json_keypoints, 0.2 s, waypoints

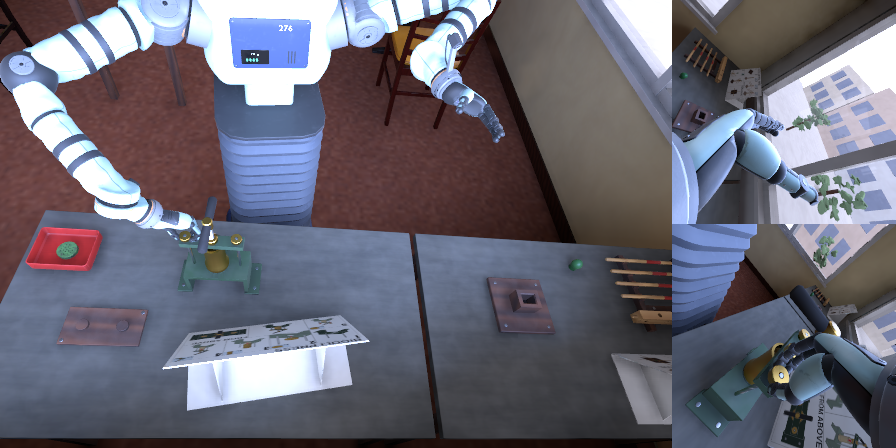R 419 -243 233, -1 0 -100, 7 100 -1, 18, tips 11 24 104, 21 54 105, 4 55 105. L 456 361 618, 94 -28 17, -33 -88 35, 81, tips 13 10 103, 18 -89 104, 3 -89 105. Base. Camera 954 -74 1094, -52 21 -83, 18 98 13
{"right": {"points": [419.5, -242.2, 352.6, 417.5, -261.8, 232.7, 420.0, -223.8, 232.5], "thumb": [10.7, 23.8, 104.2], "index": [20.9, 54.0, 105.2], "middle": [3.9, 54.9, 105.3]}, "left": {"points": [342.4, 395.4, 596.8, 439.0, 317.1, 635.1, 472.1, 405.3, 600.0], "thumb": [12.7, 10.3, 103.3], "index": [17.8, -89.0, 104.3], "middle": [3.4, -89.5, 105.3]}, "base": [0.0, 0.0, 0.000]}

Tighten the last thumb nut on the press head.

{"right": {"points": [420.4, -242.3, 352.6, 415.1, -253.5, 232.6, 426.2, -232.8, 232.5], "thumb": [16.1, 50.1, 94.1], "index": [17.9, 41.0, 100.1], "middle": [4.4, 41.3, 98.9]}, "left": {"points": [343.4, 395.8, 596.8, 440.0, 317.6, 635.1, 473.0, 406.0, 600.1]}, "base": [0.0, 0.1, 0.000]}
